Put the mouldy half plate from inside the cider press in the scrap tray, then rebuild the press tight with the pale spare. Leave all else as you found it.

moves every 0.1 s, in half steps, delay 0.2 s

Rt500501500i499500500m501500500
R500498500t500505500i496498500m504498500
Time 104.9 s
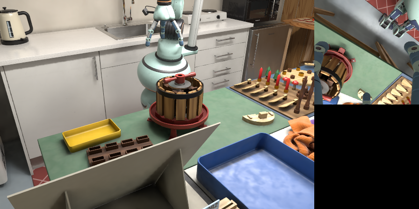C528 R507575541500600500584500554142t500418647i571541647m429541647e529489622

R500496500
Rt500504500i496498500m504498500
Rt500503500i497498500m503498500
Rt500503500i497498500m503498500
Rt500503500i497498500m503498500
Rt500503500i497498500m503498500
Rt500503500i497498500m503498500
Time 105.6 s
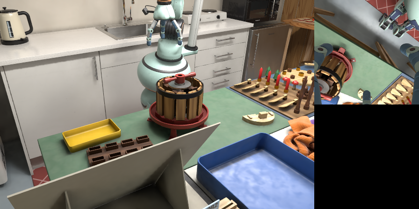C528 R507575541500600500584500554131t500426647i563537647m437537647e529489622

Rt500503500i497498500m503498500 B501498500
Rt500503500i497498500m503498500 B505492500
Rt500503500i497498500m503498500 B509485500
Rt500503500i497498500m503498500 B513478500
Rt500497500i497498500m503498500 B515473500
Ri497498500m503498500 B517469500
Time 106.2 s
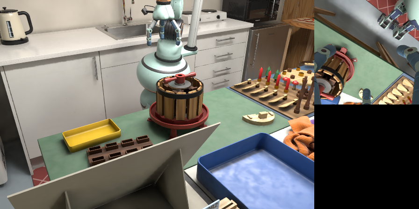C528 R505574538500600499584500554121t500431647i559534647m441534647e527489619

Ri497498500m503498500 B519467501
Ri497498500m503498500 B519467501
Ri497498500m503498500 B518469500
Ri497498500m503498500 B516473500
Ri496498500m504498500 B513477500
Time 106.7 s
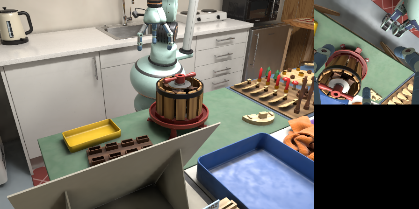C528 R497575522500600499584500554116t500428647i555531647m445531647e518489601

B509483500
Ri496498500m504498500 B506490500
Ri496498500m504498500
hold
Ri496498500m504498500
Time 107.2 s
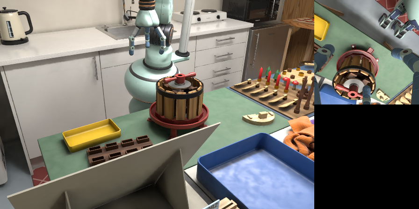C528 R490575508500600500584500554109t500428647i550529647m450529647e512489590

Ri496498500m504498500
Ri496498500m504498500
Ri496498500m504498500
Ri496498500m504498500
Ri496498500m504498500
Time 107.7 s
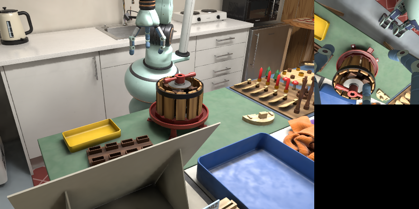C528 R490575509500600500584500554102t500428647i545526647m455526647e512489590

Ri496497500m504497500
Ri496497500m504497500
Ri496497500m504497500
Ri495498500m505498500
Ri495498500m505498500
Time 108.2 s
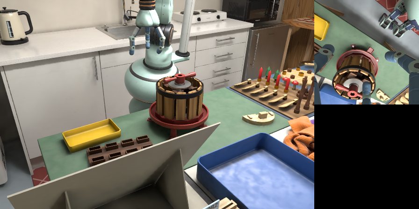C528 R490575509500600500584500554093t500428647i539523647m461523647e512489590

Ri495497500m505497500
Ri495497500m505497500
Ri495497500m505497500
Ri495497500m505497500
Ri495497500m505497500
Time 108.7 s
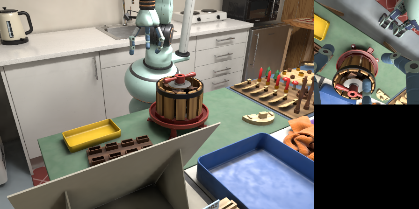C528 R490575509500600500584500554083t500428647i533519647m467519647e512489590

Ri495497500m505497500
Ri495497500m505497500
Ri495497500m505497500
Ri495497500m505497500
Ri495497500m505497500
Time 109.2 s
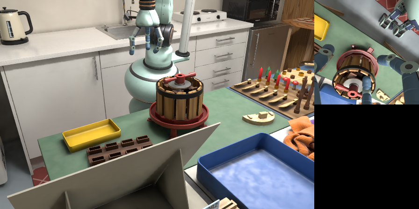C528 R490575509500600500584500554072t500428647i526515647m474515647e512489590

Ri495497500m505497500
Ri495497500m505497500
Ri495497500m505497500
Ri495497500m505497500
Ri495497500m505497500
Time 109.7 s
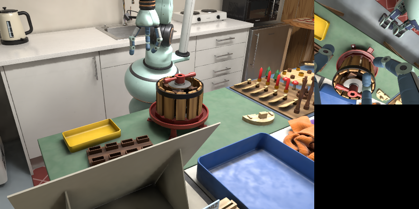C528 R490575509500600500584500554061t500428647i519511647m481511647e512489590

Ri495497499m505497499
Ri494497499m506497499
Ri495497500m505497500
Ri496497500m504497500
Ri496497500m504497500
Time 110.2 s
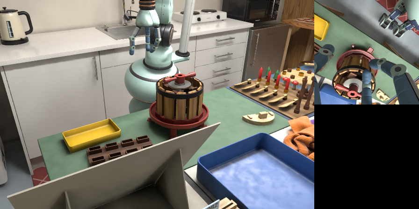C528 R490575509500600500584500554050t500428647i512507647m488507647e512489590

Ri495497500m505497500
Rt500509500i498499499m502499499
R512500488t500520500i489494493m511494493
R529498469t500514499i497499499m503499499
R551498445t500510499
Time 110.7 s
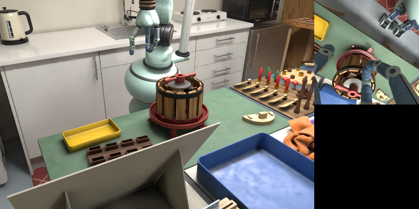C528 R490575509500600500584500554041t500430647i507503647m493503647e512489590

R572496424t500505500
R582496414t500506500
R586496412t500505500
R574496426t500505500
R551498447t500505500
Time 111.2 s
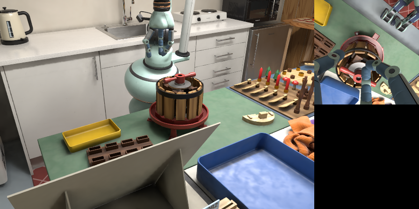C528 R506574493500600500584500554028t500448647i507502647m493502647e511492577

R529498471t500505500
R510500488t500505500
R502500498500500500500t500505500
Rt500505500
Rt500505500
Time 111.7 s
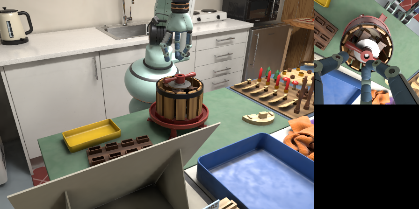C528 R518573480500600500584500554023t500455647i507503647m493503647e513496566

Rt500505500
Rt500505500
Rt500505500
R498502502t500505500
R492510512t500505500
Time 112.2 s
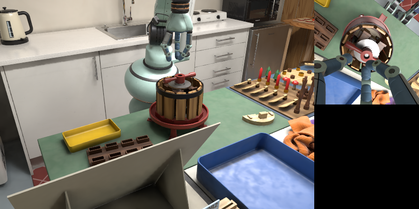C528 R518573481500600500584500554018t500463647i507503647m493503647e513496566

R485520522t500505500
R479530527t500505500
R477538529t500505500
R477548531t500505500
R479552531t500505500
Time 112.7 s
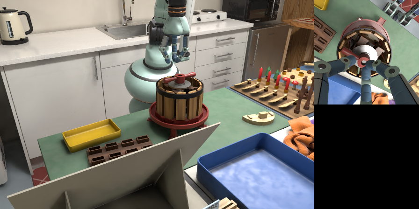C528 R515577485500600500584500554013t500470647i507503647m493503647e512494569

R487552522t500505500
R496548508t500505500
R500530500t500505500
Rt500505500
R500500500t500505500
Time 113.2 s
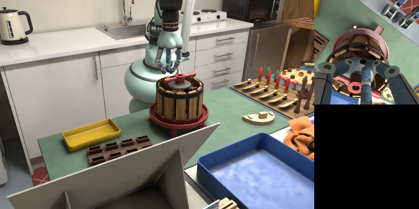C528 R511591491500600500584500554008t500478647i507503647m493503647e512494570

Rt500505500
Rt500505500
Rt500505500i503503499m497503499
hold
hold
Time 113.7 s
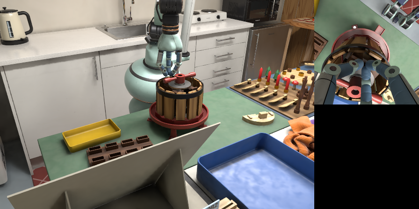C528 R511592491500600500584500554003t500486647i507503647m493503647e512494569

hold
hold
R484500482t500505500i496498500m504498500
R471500461
R475502449t500505500i496498500
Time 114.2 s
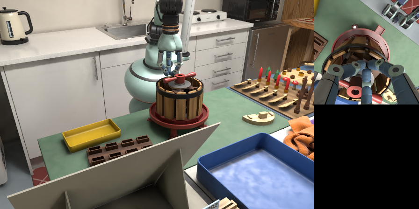C528 R511592490500600500584500554006t500489647i510505647m491505646e512494569

R485502446t500502499i498499499m502499499
R499500446t500505498i494497497m506497497
R509500446i494496497m506496497
R521500449
R535500451t500504498
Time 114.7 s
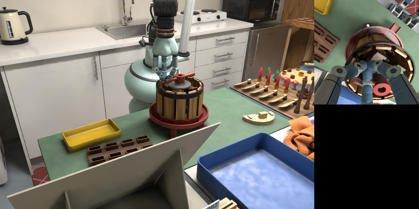C528 R507592476500600500584500554000t500493647i507504647m494505647e511499558

R565502460
R595502474
R602500511
R591500550
R558498584
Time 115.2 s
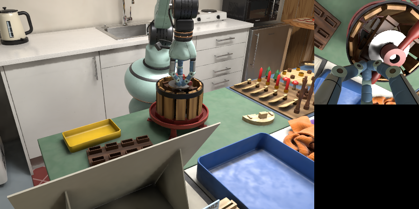C528 R523592467499600500584500554000t500493647i507504647m494504647e514504549

R519498603
R473498597500502498500i495498497m505497497
R434498578
R407498542
R398500501t500509495i490495493m510494493
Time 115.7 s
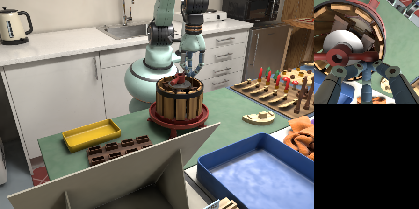C528 R529592489500600499584500554000t500493647i506504647m494504647e516496566

R411500456t500504498i495498497m505497497
R434500422
R474502403m504497498
R515502398
R560502416
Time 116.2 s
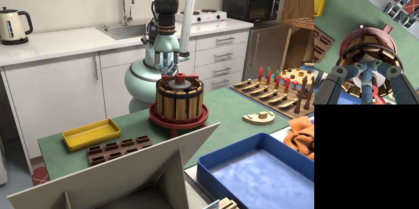C528 R507591481501600500584499554000t500493647i507504647m495505647e511496564

R589502446
R602500493
R599498535498502500500
R572496572
R538498597
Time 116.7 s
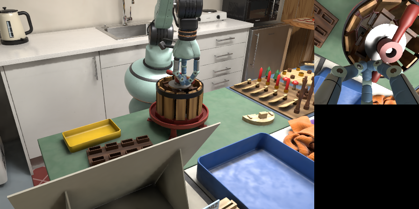C528 R526591468500600500584500554000t500493647i507503647m494504647e515504549

R491500602t500504498
R450500589
R417500556
R399498519
R403498471m504497497
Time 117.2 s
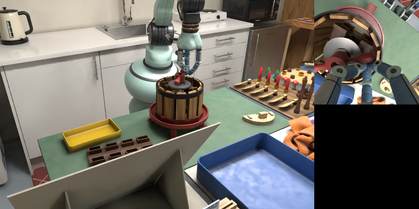C528 R526591492500600499585500553000t500493647i507504647m494504647e515495569

R422500434t500503498
R458502407
R492502404500502502500
R506502436
R505502478
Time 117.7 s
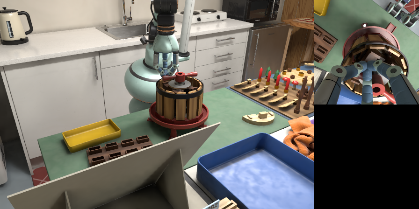C528 R507590478501600500585499553000t500493647i507504647m494505646e511497561

hold
hold
hold
R539500471
R579498452
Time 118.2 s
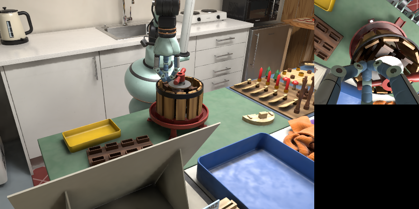C528 R508591473500600500585500552000t500493647i507504647m494504646e511501555

R603500473i495498498
R604500515
R582498560
R552498589
R507500600
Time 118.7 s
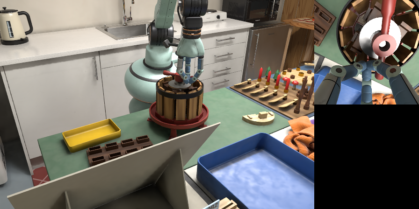C528 R529590470499600500585501552000t500492647i507503647m494504646e516503551

R466500595
R428498570502502498500
R405498536
R400500489t500512493i486493490m514492490
R411500450t500521486i475486479m525485479
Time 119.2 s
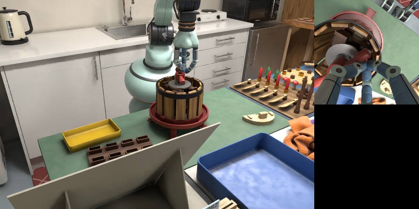C528 R523590492501600499586500552000t500492647i507503647m494504646e514494571

R442500416t500527481i468482470m532481471
R481500397t500526482i469482471m531482472
R527502403
R566502420m530481472
R593502456498502502500t500520487i475485479m524484480
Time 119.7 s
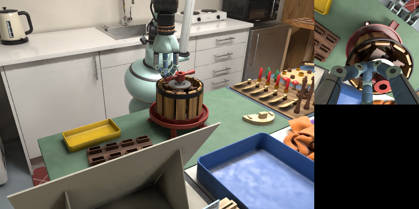C528 R508590474501600501586499552000t500495645i506503646m496504645e511499558

R604500499t500514492i482490487m517489488
R593498544t500507496i489495494m509494494
R570498580t500501499i497500499m502499499
R525498599
R483500600t500502498i497500498m502498498
